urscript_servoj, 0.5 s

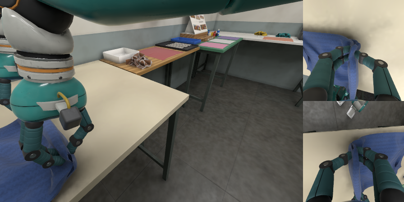R joints 85 8 -79 78 87 -75 -54, 333 166 844, -17 16 -97, -74 64 23, 4, tips 0 -9 142, 12 11 145, -12 12 145. L joints 59 57 -53 84 -107 99 -4, 466 333 844, -16 14 -98, 74 -64 -21, 3, tips 0 9 142, 12 -12 145, -12 -12 146. Torso joints 486. Base. Head 0 35. Camera 196 0 1059, 81 0 -58, 0 -100 0
servoj([1.4886, 0.1336, -1.3741, 1.3624, 1.5221, -1.3015, -0.9395]) # right
rq_move(247) # right
set_thumb([0.000, -0.009, 0.142]) # right
set_index([0.012, 0.011, 0.145]) # right
set_middle([-0.012, 0.012, 0.145]) # right
servoj([1.0313, 0.9880, -0.9274, 1.4736, -1.8607, 1.7242, -0.0767]) # left
rq_move(248) # left
set_thumb([0.000, 0.009, 0.142]) # left
set_index([0.012, -0.012, 0.145]) # left
set_middle([-0.012, -0.012, 0.146]) # left
set_torso([0.486])
set_base([0.000, 0.000, 0.0000])
set_head([-0.0012, 0.6188])

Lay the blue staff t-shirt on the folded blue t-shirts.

servoj([1.5440, 0.0997, -1.3879, 1.3733, 1.5000, -1.3459, -0.8677]) # right
rq_move(255) # right
set_thumb([0.000, 0.012, 0.131]) # right
set_index([0.012, -0.008, 0.136]) # right
set_middle([-0.012, -0.007, 0.137]) # right
servoj([0.9935, 1.0527, -0.8806, 1.5557, -1.8355, 1.6774, -0.0702]) # left
rq_move(255) # left
set_thumb([0.000, -0.012, 0.130]) # left
set_index([0.012, 0.007, 0.136]) # left
set_middle([-0.012, 0.009, 0.136]) # left
set_base([0.000, 0.000, -0.0003])
